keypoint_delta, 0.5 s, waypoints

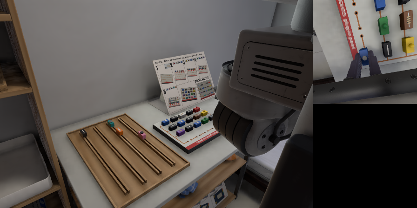R 318 459 787, -16 98 -12, -61 0 79, 17. Base. Camera 522, 1 45 89, 100 -2 0

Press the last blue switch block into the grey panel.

R500506500490501514510501487 B500500500
